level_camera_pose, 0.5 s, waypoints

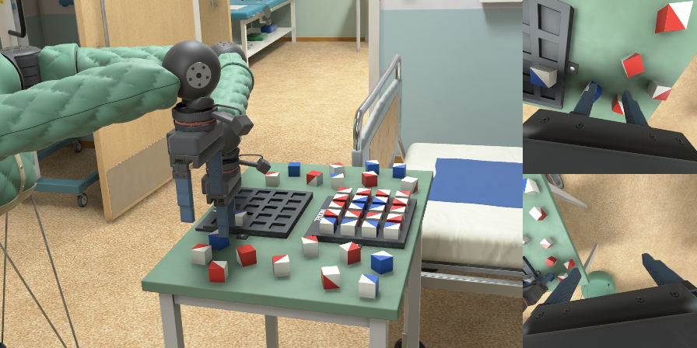R -116 426 1046, 0 100 0, -31 0 -95, 110. L -107 628 1385, -1 100 0, -21 0 -98, 46. Camera 695, -2 35 94, 100 5 0
R471606511500600500469500405110 L473657596499600500479500402046

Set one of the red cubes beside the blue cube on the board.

L469660569500600501485500401046
